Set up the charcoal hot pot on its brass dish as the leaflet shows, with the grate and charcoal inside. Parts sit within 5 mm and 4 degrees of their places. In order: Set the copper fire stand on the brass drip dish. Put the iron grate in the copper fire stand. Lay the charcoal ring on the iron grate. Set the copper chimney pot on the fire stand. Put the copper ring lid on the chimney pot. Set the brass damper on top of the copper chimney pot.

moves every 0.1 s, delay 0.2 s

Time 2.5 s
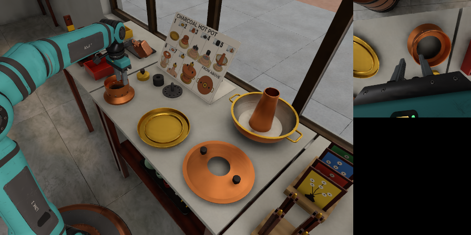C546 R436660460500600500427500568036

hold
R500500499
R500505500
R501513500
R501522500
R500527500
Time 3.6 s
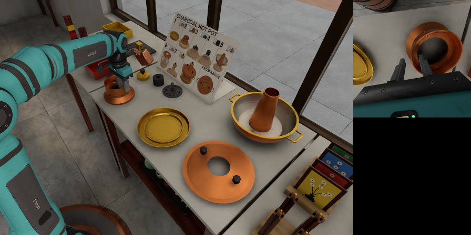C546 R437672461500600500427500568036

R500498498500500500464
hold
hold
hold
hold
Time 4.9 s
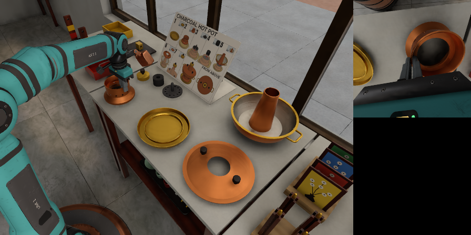C546 R439669459500600500424501565005

R536481469501482501500
R537484469500481501500
R536487470500480500500
R536489471500481500500
R535490472501481501500
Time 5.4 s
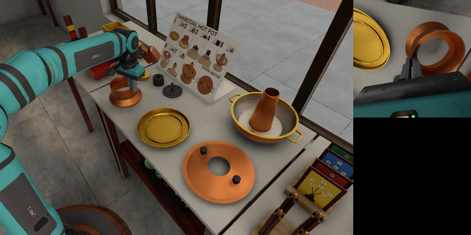C546 R455662445500600499408500540005

R535491474501481501500
R536493475501480501500
R537495476500480500500
R538497475500480501500
R539499475500481501500
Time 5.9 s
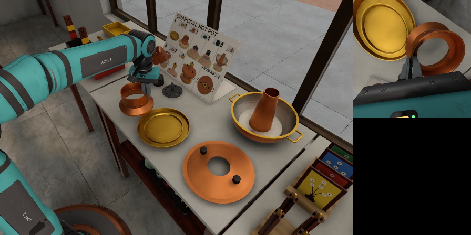C546 R471659433500600500400500509005

R541500474500481501500
R542502474500482500500
R540505475500484501500
R531507480500488501500
R521508487500492501500
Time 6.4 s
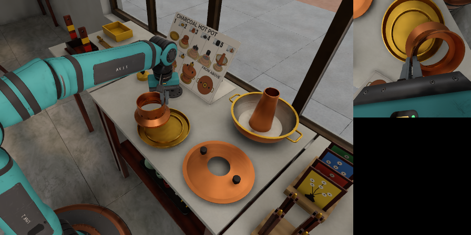C546 R490661421500600500402501478005

R510505494
R503501498
hold
hold
R499497499499499501500
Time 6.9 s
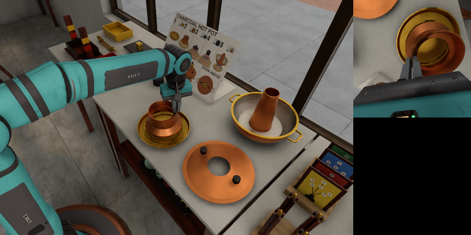C546 R496664418500600500404500471005

hold
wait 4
R498498500
hold
hold
hold
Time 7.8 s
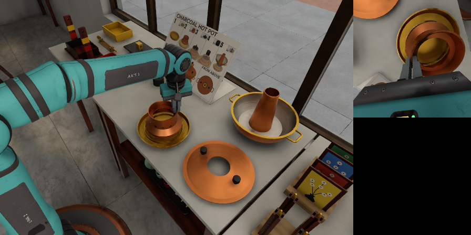C546 R496664418500600500405500470005

R499503500500501502500
R499508501
R499513501
R499513500
R499510499
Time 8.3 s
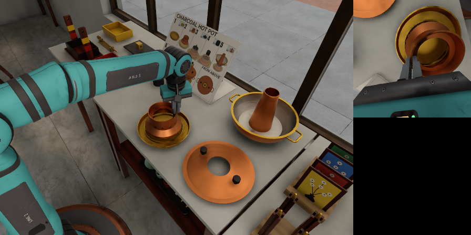C546 R496667419499600500404499471005

R499507499
R499503499
hold
hold
R499500499500500500519
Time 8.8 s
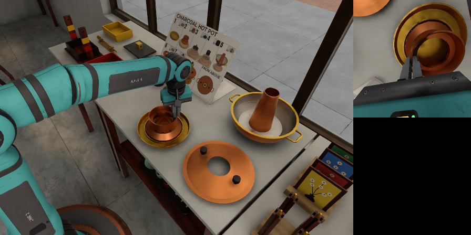C546 R496671418499600500404499471005

hold
hold
R499499500
hold
hold
R499489499
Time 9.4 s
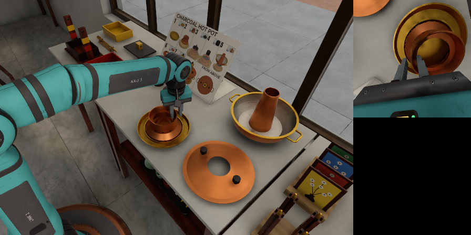C546 R496672418499600500404499471024

R499480500
R499471505
R499469513
R497469528
R496472541500500500510
R495479552
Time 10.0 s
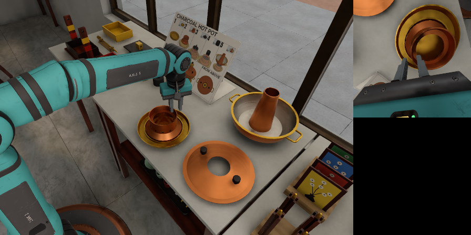C546 R496661422499600500404499471024

R494485557500500500508
R494492559
R494498559
R494506559
R494511557501499500500
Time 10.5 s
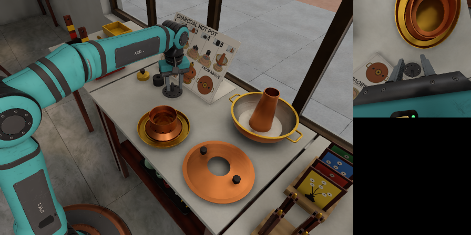C546 R494654449499600499404499471042

R495518554
R496522548
R497523535
R498519520
R498510508
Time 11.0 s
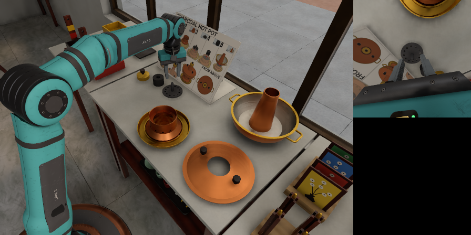C546 R492663474499600499404499470042

R499504502
R500500499
hold
hold
hold
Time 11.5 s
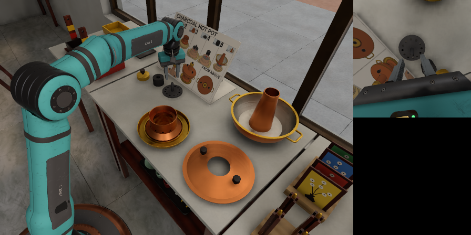C546 R491666476499600500404499470042

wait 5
R501506499500500499500
R501515499
R500526499
R500530499
R500528499
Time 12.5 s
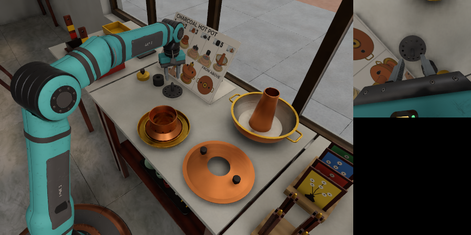C546 R492671476500600500404500470042

R500521499
R499511498
R499504499
hold
R500499499500500500460
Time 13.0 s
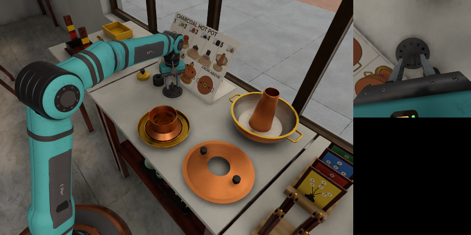C546 R492680476500600500404500470042

R500498499500500500460
R500498499500500500460
hold
hold
hold
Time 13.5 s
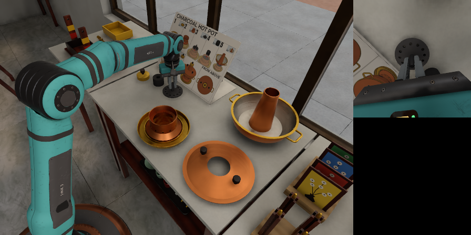C546 R492680476500600500405500470013

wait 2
R500490496
R500480492
R500468480
R499461468
R498458458
R497458454
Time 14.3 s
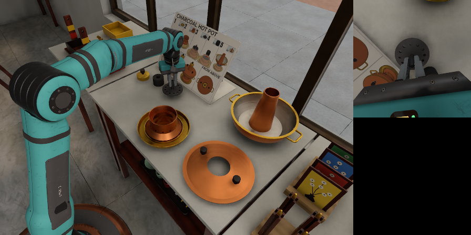C546 R491670468500600500405500470013

R495461451
R493464449
R491468446
R490474444
R489482442
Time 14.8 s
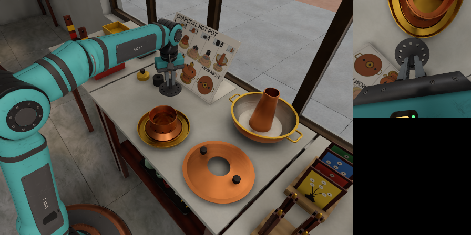C546 R488653445500600500405500470013

R490491441
R490500442
R492506446
R494510460
R496511474
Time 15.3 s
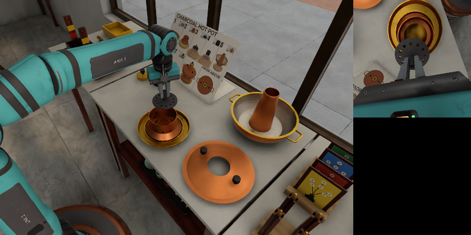C546 R484652419500600500404500470013

R498508488
R499503495
hold
hold
hold
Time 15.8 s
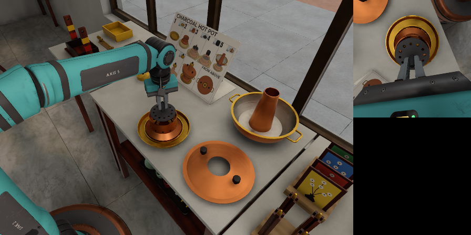C546 R483656414500600500404500470013

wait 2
R499504500
R499512500501501500500
R499519500
R499520499
R499517499
R499512499
R499505500
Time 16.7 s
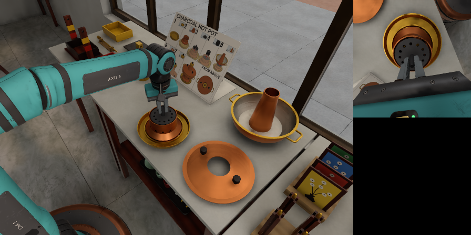C546 R483663414500600500404500471013

hold
hold
R500500499500500500521
hold
hold
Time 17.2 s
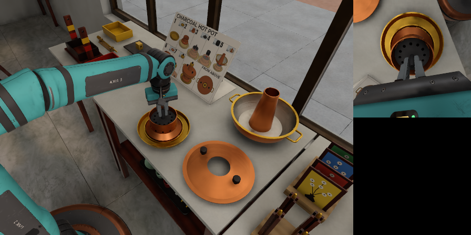C546 R483665414500600500404500471028

hold
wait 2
R499490499
R499480500
R499472502
R499472507
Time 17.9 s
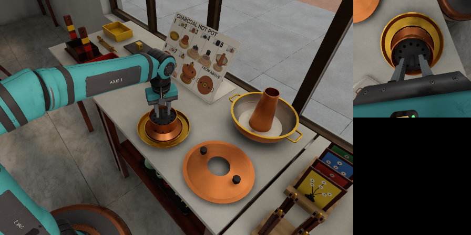C546 R483663414500600500404500471034

R497479519
R495488534500500500506
R493496548
R492501556500500500521
R491504560
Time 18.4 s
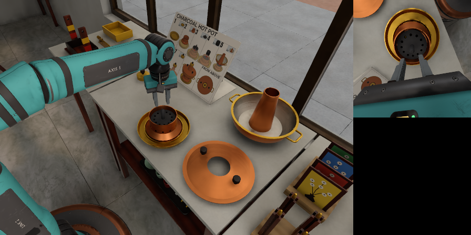C546 R482655426500600500404500471040

R491506560501500500518
R491508560
R492508559501500500509
R492509559
R492510559
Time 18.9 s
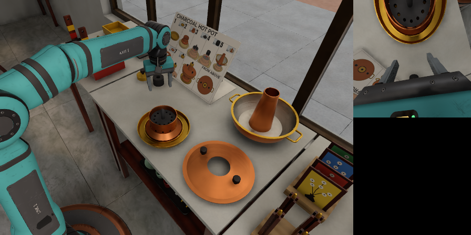C546 R478657451500600500404500471083

R492512559
R492513558
R492515555
R493516550
R495516537
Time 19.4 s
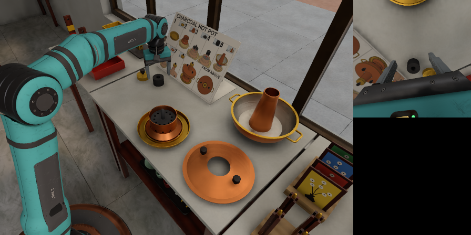C546 R475663479500600500404500471084

R497515523
R499509509
hold
R500499499
R500498499500499500500
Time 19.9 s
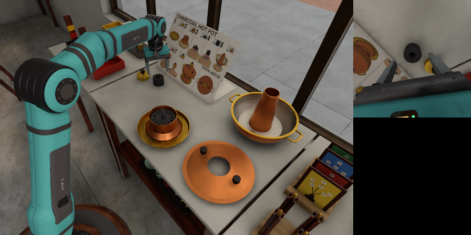C546 R474670493500600500404500471084

hold
hold
hold
R499505498
R499513499
R499523499
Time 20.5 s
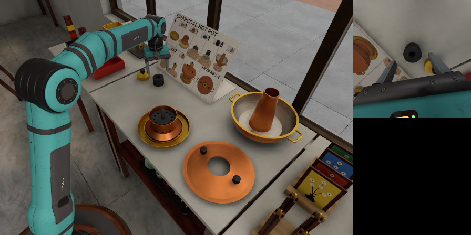C546 R474671493500600500405500470084

R500528499
R500526499
R500520499
R500511499
hold
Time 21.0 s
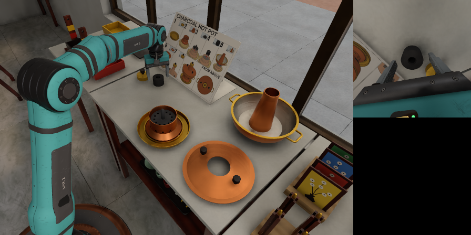C546 R473682493500600500405500470084

hold
R500498498500500501468
hold
hold
hold
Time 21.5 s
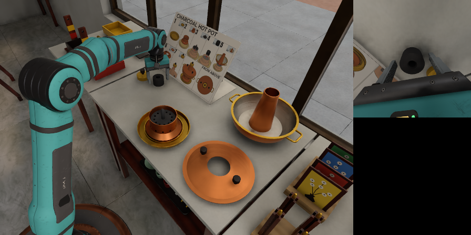C546 R473683493500600500405499470056

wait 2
R500489498500501500500
R501479496500503500500
R502466487501506500500
R503458476501509500500
R504455465500512499500
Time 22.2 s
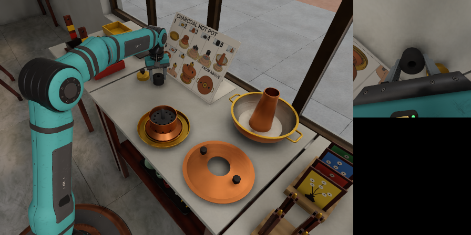C546 R474679492499600500404499473056

R505457457500515499500
R507462453500516500500
R507465450500517500500
R507469448499518500500
R507472446499518500500
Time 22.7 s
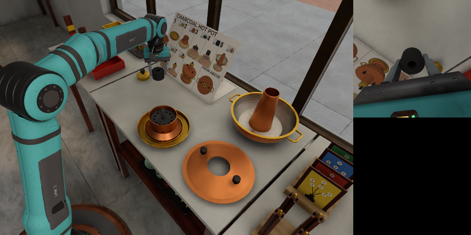C546 R476659472500600501400500497056

R507476444500518500500
R507479443500518500500
R507482442500518500500
R507486442499518500500
R508490441499517500500
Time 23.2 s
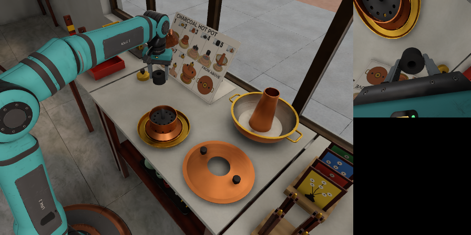C546 R479649449500600501403499524056

R508494441499516499500
R507500444500514499500
R506506449500512499500
R504511462500509500500
R503512476499506500500
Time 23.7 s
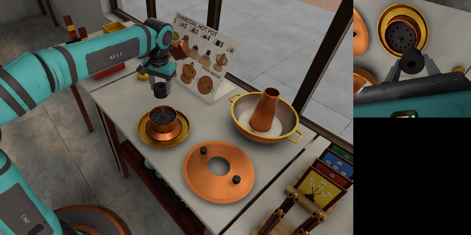C546 R482647423500600501412500548056

R501508489
hold
hold
hold
hold
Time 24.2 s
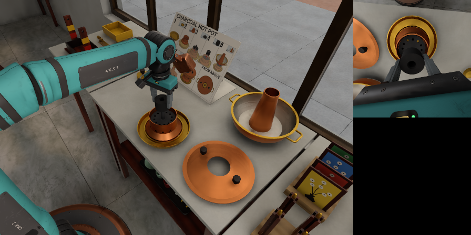C546 R483651414500600500416500554056

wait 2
R499509500
R499520500
R500532500
R500536499
R499531499
R499521499
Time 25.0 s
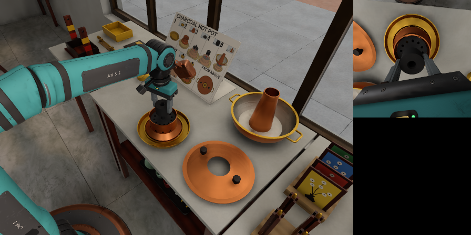C546 R483661415500600500416500554056

R499509499
hold
hold
hold
R500500499500500500513
hold
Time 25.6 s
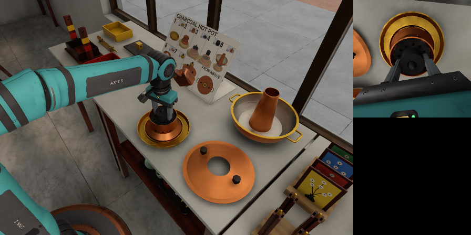C546 R483667414500600500416500554056

hold
R499499500
hold
hold
hold
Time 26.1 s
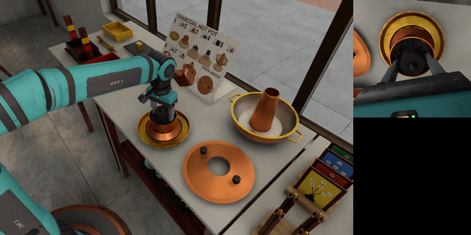C546 R483667415500600500416500554069

R500489499
R500479499
R504471499
R511469500
R526469501
R540471502500501500500
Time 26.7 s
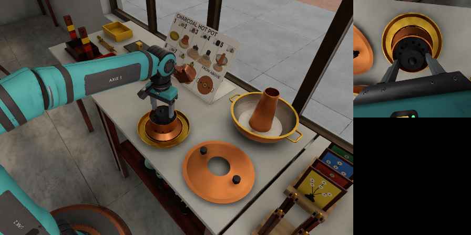C546 R484660414500600500416500554069

R551474502
R555477502500501500506
R557479501
R558481501500500499510
R558482502
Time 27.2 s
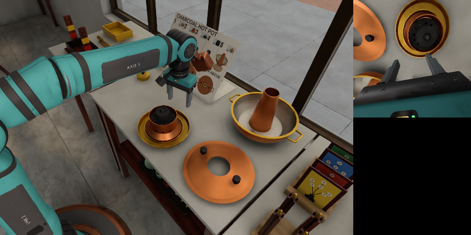C546 R504648415499600500417499555075

R558483502500500499505
R558483502500501500500
R558484501
R559484501
R559485502
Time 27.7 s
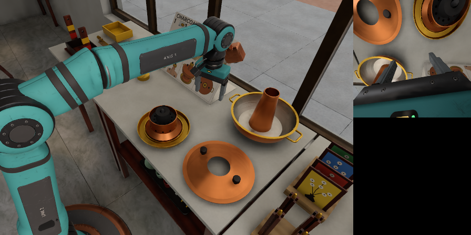C546 R535639416499600501417499556085

R558485502
R558486502499501499503
R558487502
R558489502
R555492502
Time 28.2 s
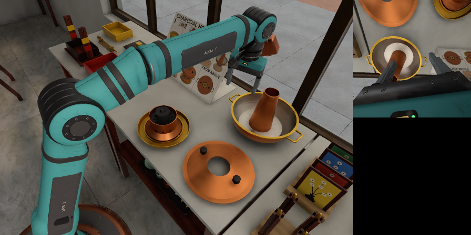C546 R560633417500600500417500556088

R550495502
R537500501
R523504501
R509503501
R502500500
